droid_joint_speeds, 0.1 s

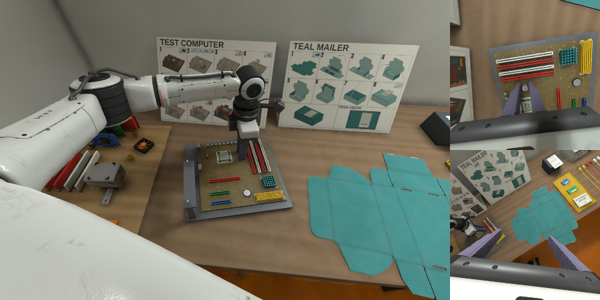R joints 120 56 -69 126 -72 107 -85, 369 -219 389, 42 3 -91, -34 -92 -19, 128. L joints 74 26 -83 77 76 -87 -8, 531 141 30, 0 0 -100, -86 -52 0, 21. Torso joints 384. Base. Camera 141 31 529, 59 26 -77, 40 -92 0

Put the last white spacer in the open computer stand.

[0.00, 0.00, 0.00, 0.00, 0.00, 0.00, 0.00, 0.00, 0.17, 0.05, 0.11, 0.13, 0.11, -0.23, 0.05, 0.78, 0.000, 0.000, 0.000, 0.00]
